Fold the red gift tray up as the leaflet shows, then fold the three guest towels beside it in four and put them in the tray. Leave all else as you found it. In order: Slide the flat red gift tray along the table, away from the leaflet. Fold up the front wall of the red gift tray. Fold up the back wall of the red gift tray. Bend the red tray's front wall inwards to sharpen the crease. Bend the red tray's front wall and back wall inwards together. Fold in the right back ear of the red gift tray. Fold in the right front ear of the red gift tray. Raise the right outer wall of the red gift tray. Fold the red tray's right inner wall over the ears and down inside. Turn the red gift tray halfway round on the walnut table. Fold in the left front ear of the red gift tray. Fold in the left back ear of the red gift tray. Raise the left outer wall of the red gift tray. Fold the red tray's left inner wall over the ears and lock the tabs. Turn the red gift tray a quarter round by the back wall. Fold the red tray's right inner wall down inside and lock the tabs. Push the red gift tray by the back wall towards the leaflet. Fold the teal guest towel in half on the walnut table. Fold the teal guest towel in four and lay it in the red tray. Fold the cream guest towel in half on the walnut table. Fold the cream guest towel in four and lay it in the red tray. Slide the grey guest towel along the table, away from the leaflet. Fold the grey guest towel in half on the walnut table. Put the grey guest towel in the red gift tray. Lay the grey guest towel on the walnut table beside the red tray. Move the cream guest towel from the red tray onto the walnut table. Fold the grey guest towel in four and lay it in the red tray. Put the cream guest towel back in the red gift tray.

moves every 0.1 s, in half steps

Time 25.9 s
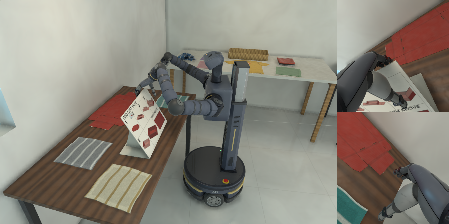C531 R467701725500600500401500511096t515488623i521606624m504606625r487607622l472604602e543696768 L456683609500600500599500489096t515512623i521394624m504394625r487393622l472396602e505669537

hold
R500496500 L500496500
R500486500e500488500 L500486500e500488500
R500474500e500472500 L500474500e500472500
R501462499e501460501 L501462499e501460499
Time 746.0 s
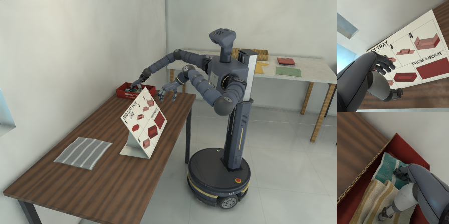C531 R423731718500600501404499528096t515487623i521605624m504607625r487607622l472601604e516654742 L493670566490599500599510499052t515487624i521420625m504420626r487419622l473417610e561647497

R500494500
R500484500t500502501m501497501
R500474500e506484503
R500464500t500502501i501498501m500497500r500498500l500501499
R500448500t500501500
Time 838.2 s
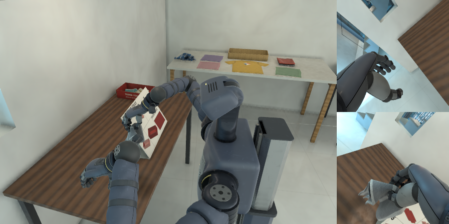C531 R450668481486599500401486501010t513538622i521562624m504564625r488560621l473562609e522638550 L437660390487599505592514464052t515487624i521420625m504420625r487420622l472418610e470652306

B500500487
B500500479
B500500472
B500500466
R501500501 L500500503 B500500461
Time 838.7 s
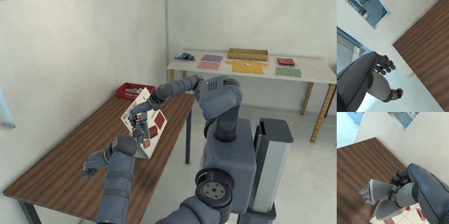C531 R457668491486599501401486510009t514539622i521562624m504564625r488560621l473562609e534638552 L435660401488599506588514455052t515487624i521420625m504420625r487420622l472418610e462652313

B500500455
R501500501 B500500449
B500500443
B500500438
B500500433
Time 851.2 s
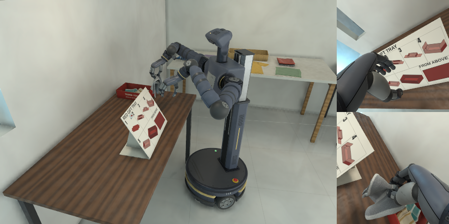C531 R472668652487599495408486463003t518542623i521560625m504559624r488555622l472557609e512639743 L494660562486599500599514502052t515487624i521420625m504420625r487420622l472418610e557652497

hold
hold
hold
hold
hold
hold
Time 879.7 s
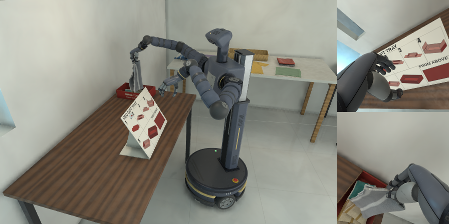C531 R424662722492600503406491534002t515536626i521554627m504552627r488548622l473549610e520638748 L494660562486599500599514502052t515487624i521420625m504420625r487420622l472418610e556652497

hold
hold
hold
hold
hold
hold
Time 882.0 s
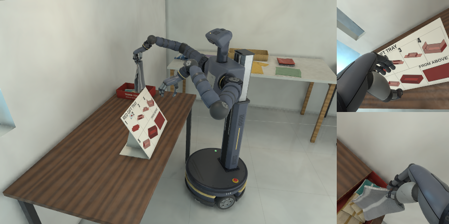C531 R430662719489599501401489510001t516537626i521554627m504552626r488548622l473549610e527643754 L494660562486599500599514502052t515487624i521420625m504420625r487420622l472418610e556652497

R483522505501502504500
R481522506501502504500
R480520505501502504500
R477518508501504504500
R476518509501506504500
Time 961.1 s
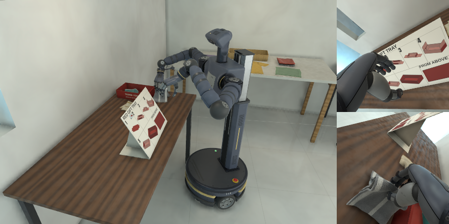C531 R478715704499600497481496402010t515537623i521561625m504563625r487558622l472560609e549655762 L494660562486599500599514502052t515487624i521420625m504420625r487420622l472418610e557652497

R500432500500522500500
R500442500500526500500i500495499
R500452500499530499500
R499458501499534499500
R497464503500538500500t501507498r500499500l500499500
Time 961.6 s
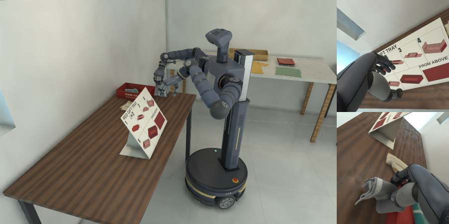C531 R478701704499600496455496411010t514537623i521561625m504563625r487558622l472560609e557655763 L494660562486599500599514502052t515487624i521420625m504420625r487420622l472418610e557652497

R497468503500538500500
R496472504500538500500
R496476504500538500500m500498499
R494482503500536500500
R493486501500536500500e508504500 Le500498500
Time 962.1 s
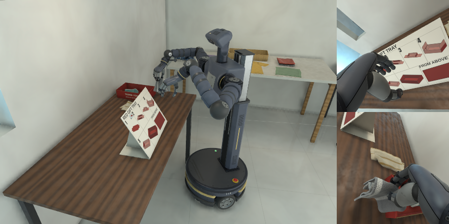C531 R477695705497600497427496431009t514537623i521561625m504562625r487558622l472559609e562655764 L494660562486599500599514502052t515487624i521420625m504420625r487420622l472418610e557652497

R493490501500538500500e506506500
R493494501500538500500
R494496500500538500500
R494496500500538500500
R492498500500538500500
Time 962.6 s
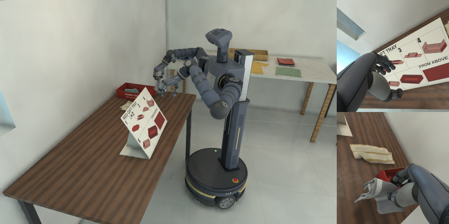C531 R475693705496600498408496461009t514537623i521561625m504562625r487558622l472559609e562655764 L494660562486599500599514502052t515487624i521420625m504420625r487420622l472418610e557652497

R492498500500538500500
R490498498500538500500
R489498500500538500500
R489498500500536500500
R487498501500536500500
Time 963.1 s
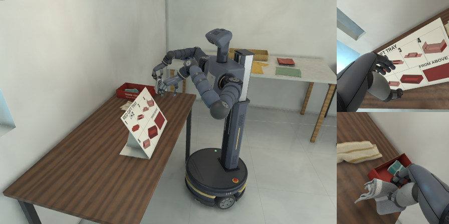C531 R472693705496600500400496494009t513537623i521560625m504562625r487558622l472559609e557654763 L494660562486599500599514502052t515487624i521420625m504420625r487420622l472418610e557652497

R484498501500538500500
R483500499500538500500
R489500500500526500500
hold
hold
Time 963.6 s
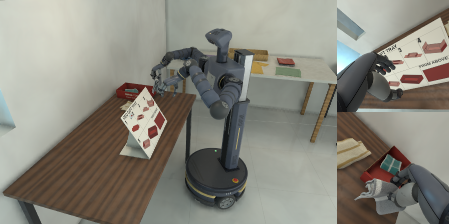C531 R469693705496600500401496516009t513537623i521560625m504562625r487558622l472559609e549654762 L494660562486599500599514502052t515487624i521420625m504420625r487420622l472418610e557652497

hold
hold
hold
hold
hold
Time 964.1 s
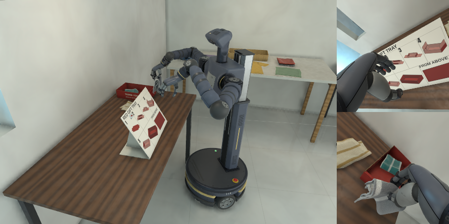C531 R469693705496600500401496516009t513537623i521560625m504562625r487558622l472559609e549654762 L494660562486599500599514502052t515487624i521420625m504420625r487420622l472418610e557652497

hold
R489504502499510496500
R473512506499518493500
R459526511497518491500
R448540518497516491500
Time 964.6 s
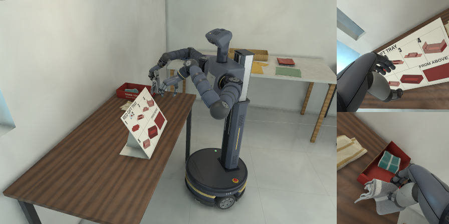C531 R463697707501600499404501527009t513537623i521560625m504562624r487558622l472559609e543654761 L494660562486599500599514502052t515487624i521420625m504420625r487420622l472418610e557652497

R444546522499514490500
R445546521499512490500
R450540519497508491500
R454536518496504493500
R456534517496502493500e468502489
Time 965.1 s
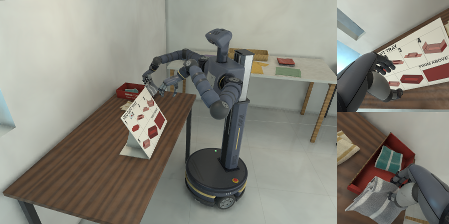C531 R449708712510599496407511534009t513537623i521560625m504562625r487558622l472559609e532656757 L494660562486599500599514502052t515487624i521420625m504420625r487420622l472418610e557652497

R457532515497500491500m500498500e466498487
R457526515499500493500
R457524515497500494500
R458520517497500494500i499495498
R460516516499500496500r500499500
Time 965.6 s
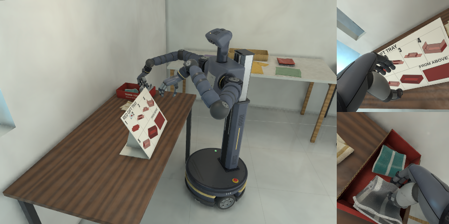C531 R438715716517598494408518533009t514537623i521560625m504562625r487558622l472559609e523657753 L494660562486599500599514502052t515487624i521420625m504420625r487420622l472418610e557651497

R458512514499500496500
R458510514499500496500i500496499
R457508515499500496500
R457506515
R456502517499500499500
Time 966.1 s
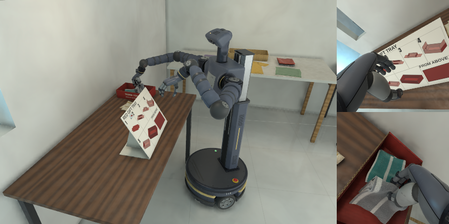C531 R426717720521597493408522533009t514537623i521560625m504562625r487557622l472559609e515658747 L494660562486599500599514502052t515487624i521420625m504420625r487420622l472418610e557651497

R456502517499500499500
R457502515499500499500
R458504514500500497500
R461504514
R464506514
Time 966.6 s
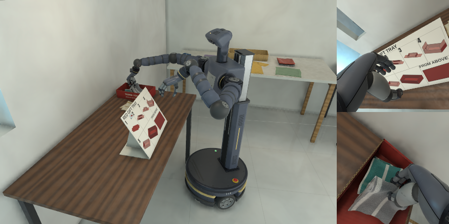C531 R415718724523597492409525532009t514537623i521560625m504562625r487557622l472559609e506659739 L494660562486599500599514502052t515487624i521420625m504420625r487420622l472418610e557651497

R467506514
R470506512
R471506510500500503500
R473506509501500504500
R476506509504500510500
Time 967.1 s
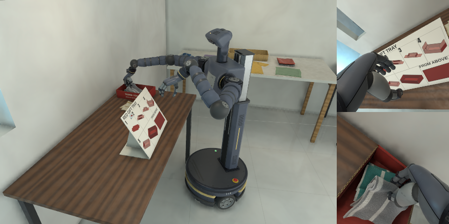C531 R407720727521597492408523533009t514537623i521560625m504562625r487557622l472559609e500661731 L494660562486599500599514502052t515487624i521420625m504420625r487420622l472418610e557651497

R480506508505500514500
R483506508505502514500
R484504506505502512500
R490502504503500509500
Rr500499499
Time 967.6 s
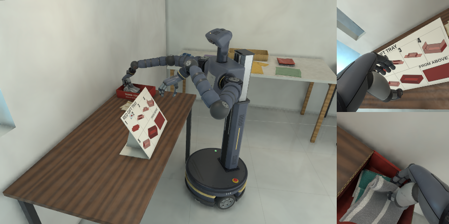C531 R403721729511599496407512533009t514538623i521560625m504562625r487557622l472559609e500662732 L494660562486599500599514502052t515487624i521420625m504420625r487420622l472418610e557651497

R500500500
hold
hold
R501498499501500501500t502504499i500496499r500501500l500501500e501490504
R503494500503500503500t501497501i500501500m500501500r500505500l500505500
R506490500503500506500t501492501i500503500m500502500r500507500l500507500
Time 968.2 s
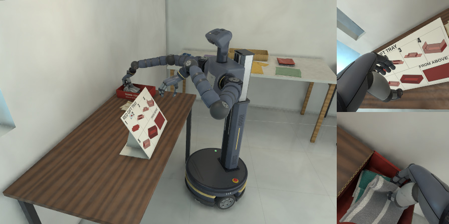C531 R403721729510599496406511534010t514537623i521561626m504563625r487559622l472560609e501661733 L494660562486599500599514502052t515487624i521420625m504420625r487420622l472418610e557652497

R506490497503500509500t501492501i500504500m500502500r500506500l500507500
R506488497503500509500t500490501i499506500m500504500r500506500l500507500
R504484499503500509500t500495500i500503500m500503500l500504500
R501480499501500507500t500494500i500505500m500506500r500506500l500506500
R501478499503500506500t500498500i500502500m500503500r500503500l500503500
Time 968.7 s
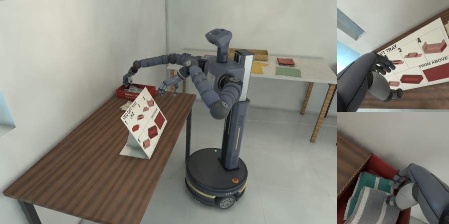C531 R404717728503600498406503534027t515525624i521567626m504568625r487568622l472570609e505660737 L494660562486599500599514502052t515487624i521420625m504420625r487420622l472418610e557652497

R501476499t500495500i500506500m500506500r500506500l500506500
R503474500501500504500t500497500i500503500m500503500r500503500l500503500
R506470497501500504500t500494500i500506500m500506500r500506500l501506500
R509466497501500504500t500497500i500503500m500502500r500503500l501502500
R514460495503500506500t500495500i500505500m500505500r500505500l500505500
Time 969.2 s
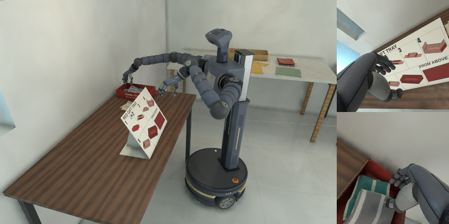C531 R405710728499600500406499534041t515519624i521575626m504575625r487575622l473577609e507658740 L494660562486599500599514502052t515487624i521420625m504420625r487420622l472418610e557652497

R521458494503500509500t500497500i500503500m500502500r500502500l500502500
R529460490501500507500t500495500i500505500m500505500r500505500l500505500
R533462488501500504500
R523476492
hold
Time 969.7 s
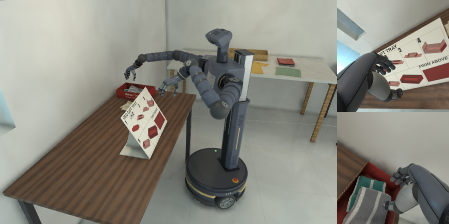C531 R412700726493600502406493534051t514514624i521580626m504580625r487581622l473583609e514655746 L494660562486599500599514502052t515487624i521420625m504420625r487420622l472418610e557652497

hold
R499502499500500500500
hold
hold
R499492463504502499500i500499500m500499500r501499500l500499500
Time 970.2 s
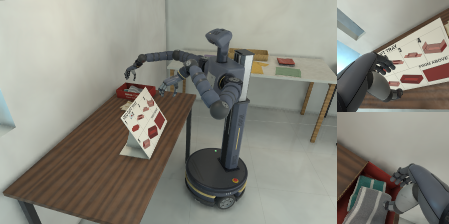C531 R411700726493600502406493534051t514514624i521580626m504580625r487581622l473583609e514655746 L494660562486599500599514502052t515487624i521420625m504420625r487420622l472418610e557652497

R497488426507504496500t501501500
R498488407510506496500e458488460
R499492408510506496500r500498500l500499500e459486459
R500496412510504496500t500506500i500497500m500498500
R500500415510504496500t500501500i500499500m500499500l500499500
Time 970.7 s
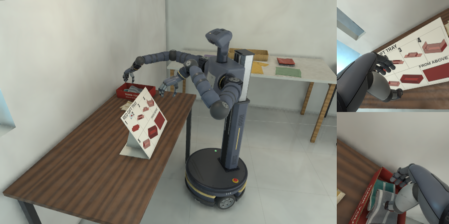C531 R411698704497599510408493537048t515516624i521579626m504579625r488579622l473581609e503653736 L494660562486599500599514502052t515487624i521420625m504420625r487420622l472418610e557652497

R500506412512506495500t500505499i500497499m500498499
R502512405514508492500t500499500i500499500m500499500r500499500l500499500
R504520404516508491500e448500417
R505528403516506491500m500499500l500499500e454502415
R505534408514506492500e458506411
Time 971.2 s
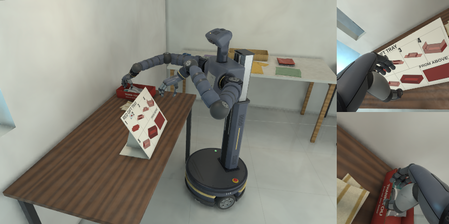C531 R412702680504597523410494542045t515517624i521577626m504577625r488578622l473580609e490653716 L494660562486599500599514502052t515487624i521420625m504420625r487420622l472418610e557651497

R505538414514506492500t500501500i500499500r500499500l500499500e462512407
R503542424516506491500e471514407
R500540432514506492500r500499500l500499500
R496538446510506496500m500499500
R495540456506504497500i500499500m501500500r500499500l500499500
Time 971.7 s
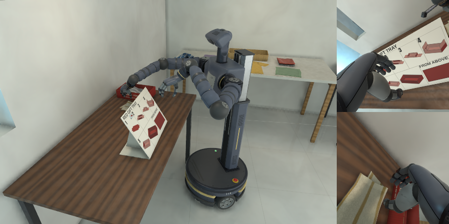C531 R413712661512593535412494547044t515518624i521576626m504576625r488577622l473579609e483657692 L494660562486599500599514502052t515487624i521420625m504420625r487420622l472418610e557652497

R493542466m500499500
R490544471500502500500t500501500m500500501l500499500
R485546478499504501500m500499500
R485546484
R490528490
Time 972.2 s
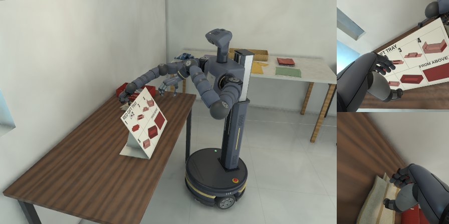C531 R410724654514593535413495549042t515518624i521575626m504576625r488576622l473578609e483665679 L494660562486599500599514502052t515487624i521420625m504420625r487420622l472418610e557652497

R497508497501500501500
hold
hold
R500514500
R500528500
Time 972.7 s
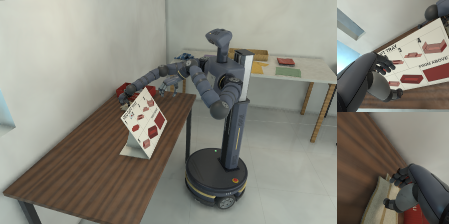C531 R410726653514592536413494549042t515518624i521575626m504575625r488576622l473578609e483666678 L494660562486599500599514502052t515487624i521420625m504420625r487420622l472418610e557652497

R500532500
R500526500
R500520500
R500516500
R500512500
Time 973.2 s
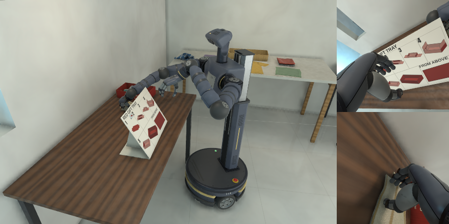C531 R410733653514592536413494549042t515518624i521575626m504575625r488576622l473578609e484670676 L494660562486599500599514502052t515487624i521420625m504420625r487420622l472418610e557652497

R500510500
R500506500
R500506500
hold
Rt501503500i500497500r500493500l500494500
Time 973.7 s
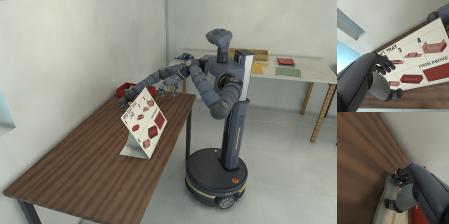C531 R410734653514592536413494549042t514518624i521575626m504575625r488576622l473578609e484671675 L494660562486599500599514502052t515487624i521420625m504420625r487420622l472418610e557652497

Rt501510499i500494499m500498500
Rt502516497i500491498m500496499l500495500
Rt502517496i500491498m500495499r500497500l500497500
R503504500t502513497i500492499m500495499r500497500l500496500
Rt501505499r500497500l500496500
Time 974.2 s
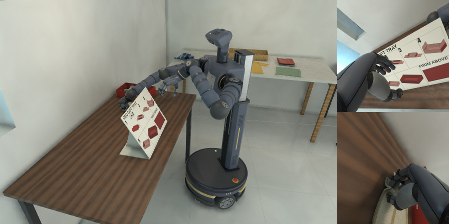C531 R410735653514592536413494549017t516536621i521565624m504570624r488568622l472570609e484671676 L494660562486599500599514502052t515487624i521420625m504420625r487420622l472418610e557652497

R503502497t501504500i500495500m500496500r500496500l500496500
R503502497501500501500t500501500r500496500l500497500
Rt500505499i500495499m500496500r500496500l500497500
R503502500t500502500i500497499r500497500l500497500
R503502500t501505499i500495499m500496500r500497500l500497500
